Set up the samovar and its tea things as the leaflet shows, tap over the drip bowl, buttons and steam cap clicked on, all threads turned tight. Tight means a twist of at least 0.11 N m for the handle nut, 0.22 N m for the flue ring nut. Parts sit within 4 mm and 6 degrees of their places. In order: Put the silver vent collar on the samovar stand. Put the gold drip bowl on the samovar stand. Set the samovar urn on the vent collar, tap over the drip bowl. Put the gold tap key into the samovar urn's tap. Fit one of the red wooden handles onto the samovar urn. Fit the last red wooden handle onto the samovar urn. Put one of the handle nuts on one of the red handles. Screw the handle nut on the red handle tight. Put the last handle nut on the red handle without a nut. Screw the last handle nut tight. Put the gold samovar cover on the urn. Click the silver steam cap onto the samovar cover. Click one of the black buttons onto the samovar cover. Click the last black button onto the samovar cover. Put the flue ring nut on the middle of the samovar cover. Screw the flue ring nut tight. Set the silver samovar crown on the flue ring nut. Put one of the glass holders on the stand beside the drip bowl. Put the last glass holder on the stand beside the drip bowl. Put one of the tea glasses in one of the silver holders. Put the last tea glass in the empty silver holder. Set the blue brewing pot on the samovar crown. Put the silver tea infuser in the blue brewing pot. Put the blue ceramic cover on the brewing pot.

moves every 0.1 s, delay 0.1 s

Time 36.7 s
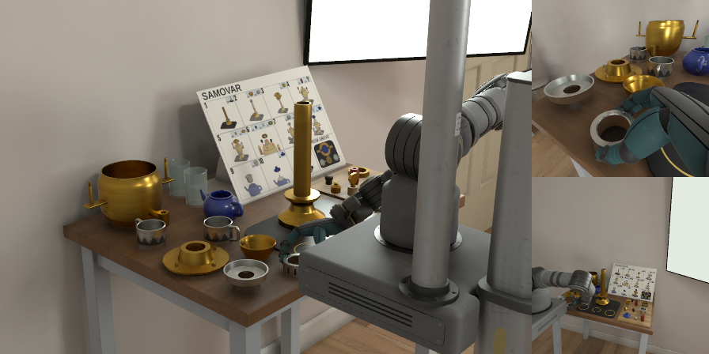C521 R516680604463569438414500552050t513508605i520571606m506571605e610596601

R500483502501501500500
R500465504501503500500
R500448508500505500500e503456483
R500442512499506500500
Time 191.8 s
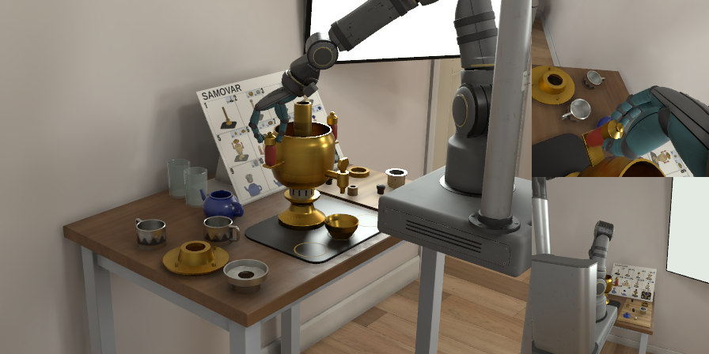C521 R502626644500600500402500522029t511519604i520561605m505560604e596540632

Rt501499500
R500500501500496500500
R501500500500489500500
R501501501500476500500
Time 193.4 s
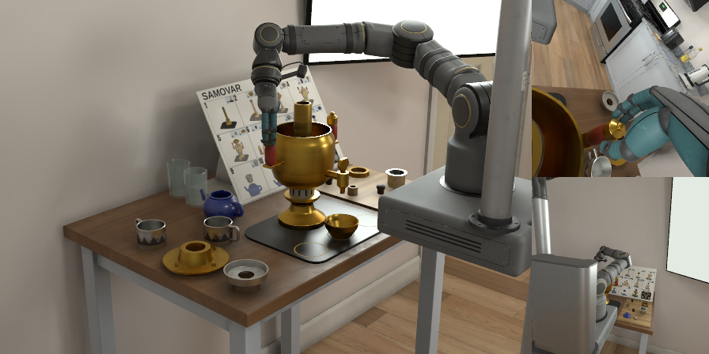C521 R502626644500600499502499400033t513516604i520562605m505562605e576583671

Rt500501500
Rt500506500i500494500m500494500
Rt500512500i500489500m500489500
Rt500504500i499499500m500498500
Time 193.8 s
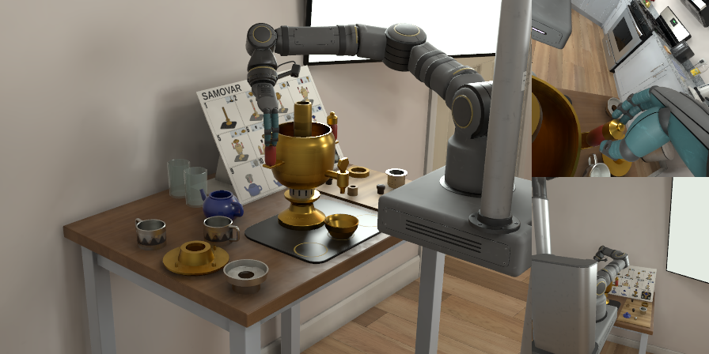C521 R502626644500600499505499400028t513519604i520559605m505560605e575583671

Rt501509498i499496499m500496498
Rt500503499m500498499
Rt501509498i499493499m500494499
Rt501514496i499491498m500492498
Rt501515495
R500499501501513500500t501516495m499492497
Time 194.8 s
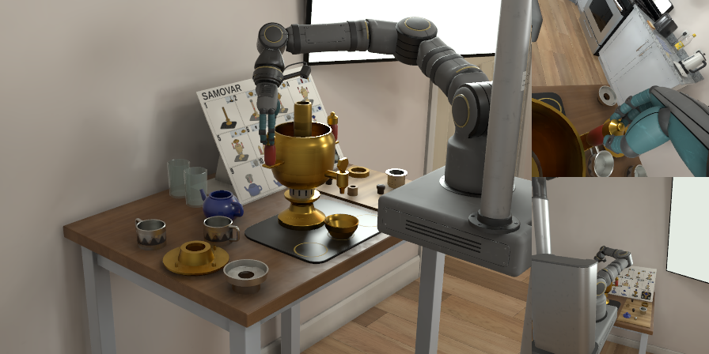C521 R502626644500600501464501407017t512524604i520554605m505554605e588576673

R501499500499558501500
R501499500499558500500
R501499500500557500500
R501500500500557500500
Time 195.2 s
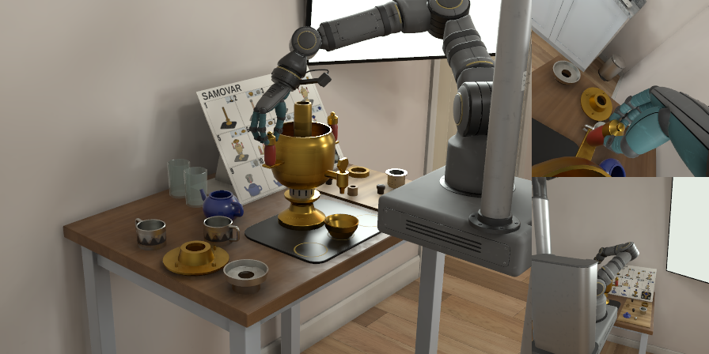C521 R502626644500600500410500455016t512524604i521554605m504553605e599556662

R501501500500556500500
R500499500500545501500
R500498501500526501500
hold
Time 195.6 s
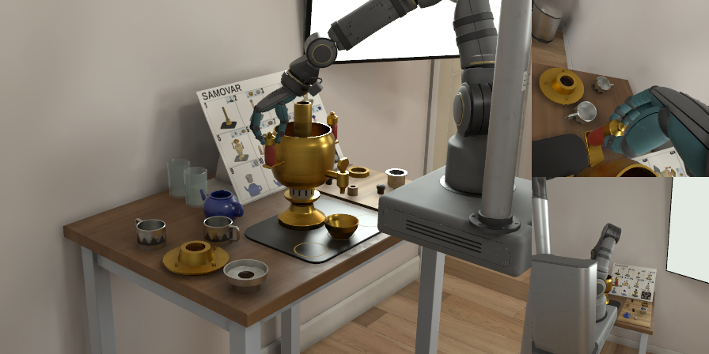C521 R502626644500600500401500513016t511525604i521554605m504554605e597542638

Rt504515496
R500499501501501500500
hold
hold
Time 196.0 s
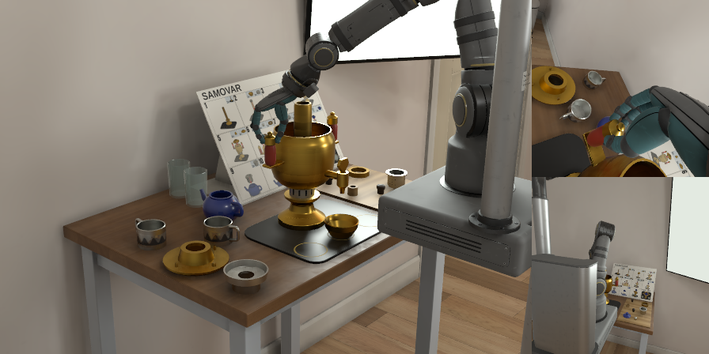C521 R502626644500600500402500522016t513525604i521554605m504553605e596540633

hold
Rt501508498i499496499m500497499
Rt500500499i500499500m500499500
Rt500499500i500501500m500501500
Rt500499500i500502500m500502500
Rt500499500i500503500m500503500
Rt500498500i500503500m500503500
Rt501493500i500506500m500507500
Ri499505500m501506500
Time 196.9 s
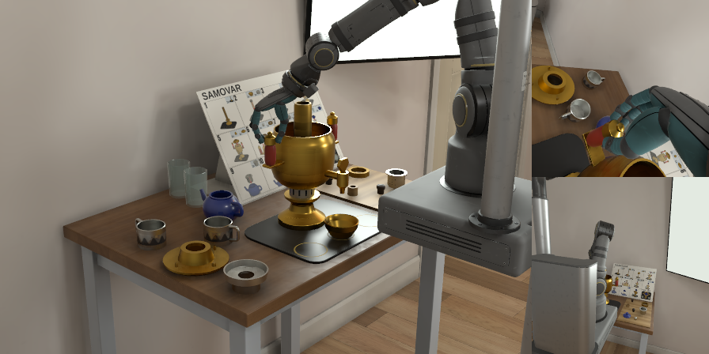C521 R502626644500600500402499522022t512522604i521557605m504556605e596540633

Rt500496500
hold
hold
hold
R500500501500496500500
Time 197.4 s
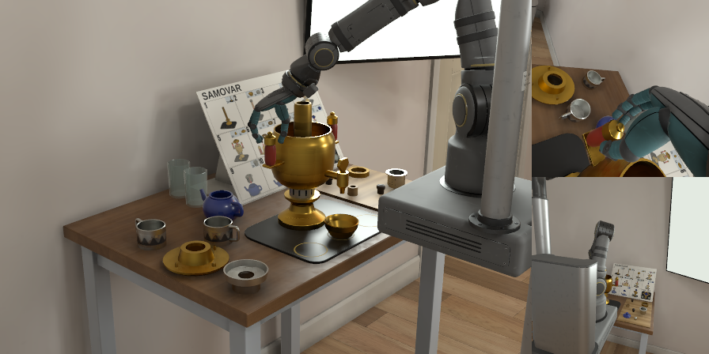C521 R502626644500600500402500522033t513516604i520562605m505562605e596540633

R500500501500490500500
R500500501500478499500
R500500501499463499500
R500499501499452500500e511546582
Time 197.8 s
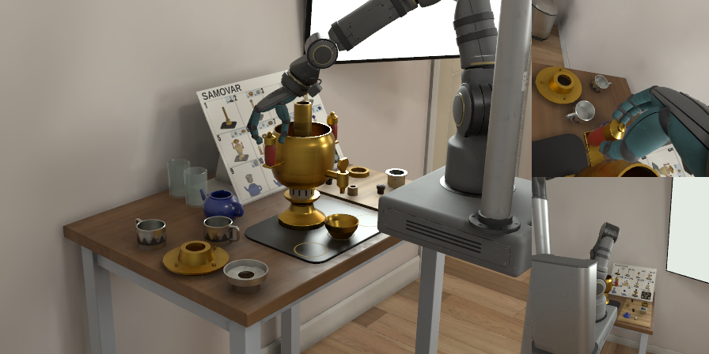C521 R502626644501600501400501497033t513516604i520562605m505562605e598545646

R500498502499447501500
R500499502500446501500
R500500501500446500500
R500501501500446500500
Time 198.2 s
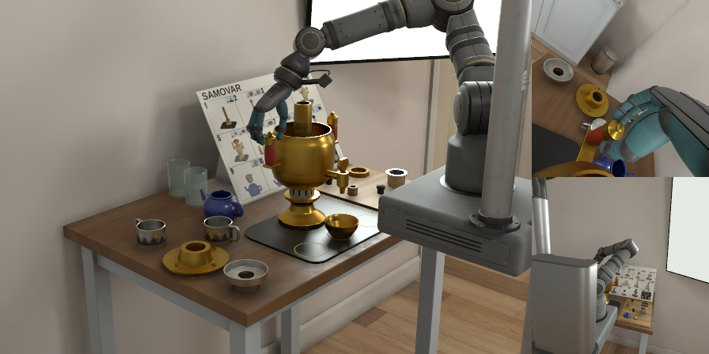C521 R502625644500600501424500435033t513516604i520562605m505562605e597566670

R500500500499446500500
R500500500499446500500
R500500500500447499500
R500500500501457499500
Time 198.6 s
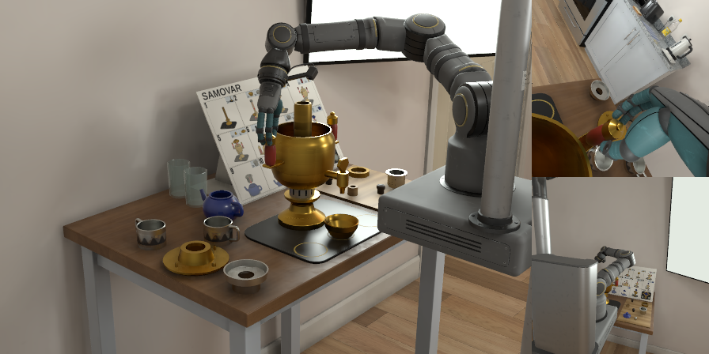C521 R502626645499600499483499402033t513516604i520562605m505562605e582581673

R500500499501475499500
hold
R501499500500498500500
Rt500506500i500494500m500495500
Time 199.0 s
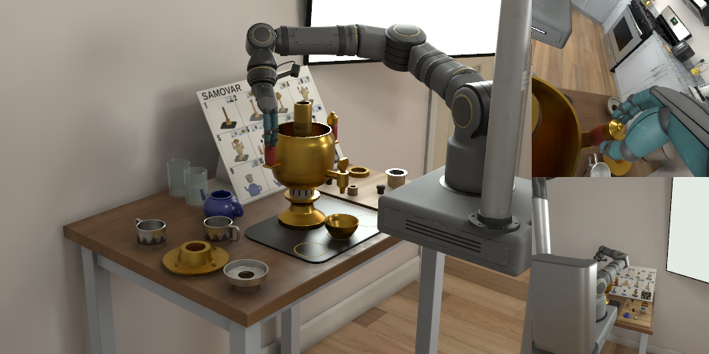C521 R502626644500600500505500400033t513516604i520562605m505562605e575583671

Rt500512500i500488500m500489500
Rt500504500i500498500m500499500
Rt501509498i499496499m500496499
Rt500502499i500497499
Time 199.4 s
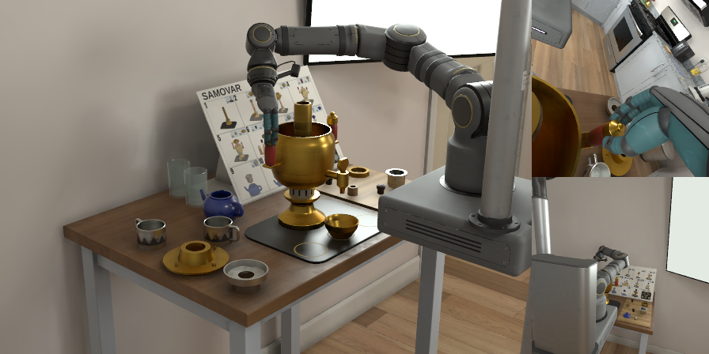C521 R502626644500600500505500400021t513522605i520556606m505557605e575583671

Rt501508498i500493499m500494499
Rt501513497i499490498m500492498
Rt501516495
R500499501500511500500i498491497
R500499501501531500500t501516495m499493497
R500499500500548500500
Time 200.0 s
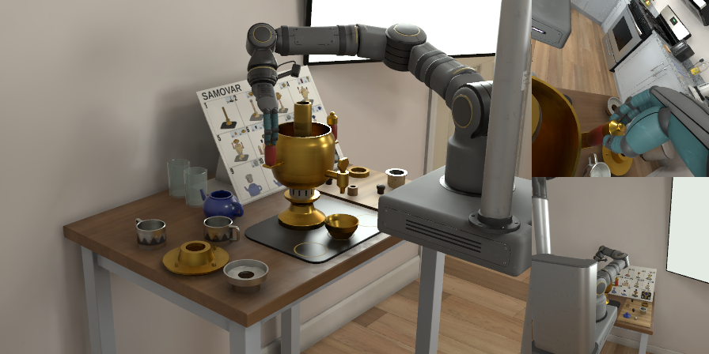C521 R502626644500600500497500400017t513524604i520553605m506554605e579581672

R501499500500555501500
R501499500499557501500
R500499500500557501500
R500499500499558500500
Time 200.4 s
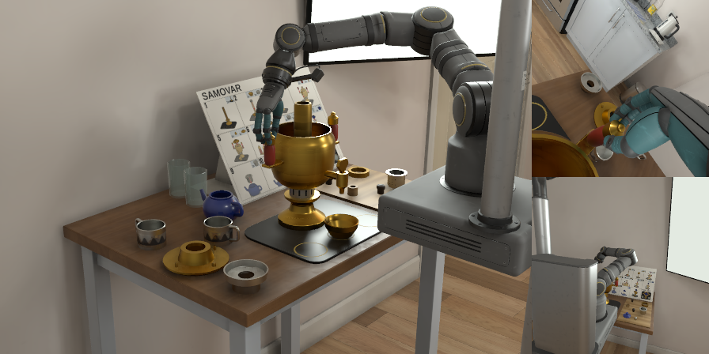C521 R502626644500600500434500425017t512524604i520553605m505554605e596568671

R500499500500558500500
R501500500500557500500
R501501500500556500500
R501500501500546501500
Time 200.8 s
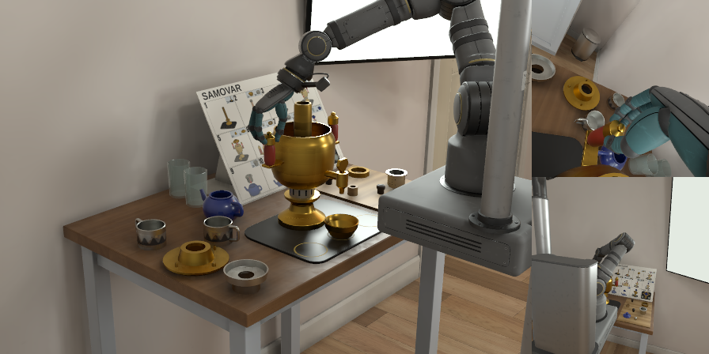C521 R501626644501600500402501480016t512524604i520553605m505554605e599550655

R501498501500528501500
hold
hold
R500499502
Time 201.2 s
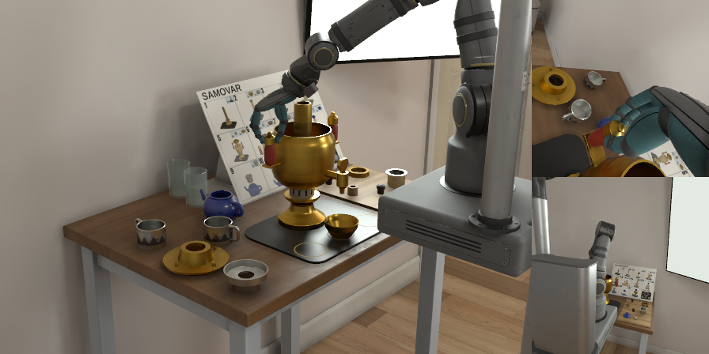C521 R502626644500600499402500521016t512524604i520553605m505554605e596540634

hold
Rt504516495
Rt503514496i499493498m500494498
Rt501506498i500497499m500497499
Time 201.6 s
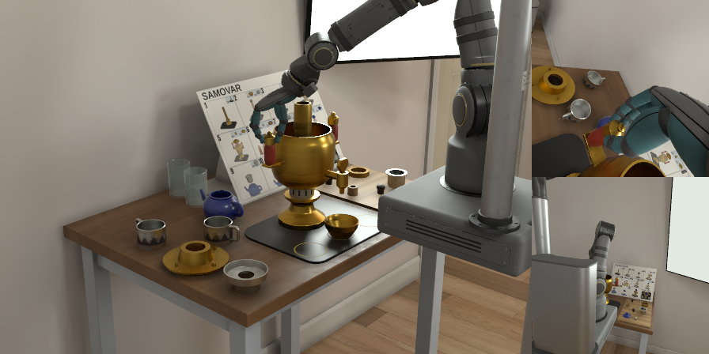C521 R502626644500600500402500521017t513524604i520553605m505554605e596540634

Rt499500500i500501500m500501500
Rt499499500m500501500
Rt499498500i500501500m500502500
Rt500498500i500502500m500502500
Rt500495500i500505500m500505500
Rt500494500i499508500m500506500
Ri500506500
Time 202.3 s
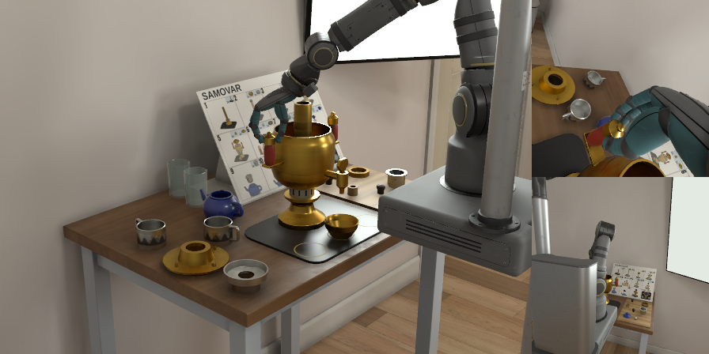C521 R502626644500600500402500521024t512521604i520557605m505558605e596540634

hold
Rt501499500
R500500501500495500500m501500500
R500501501500487500500
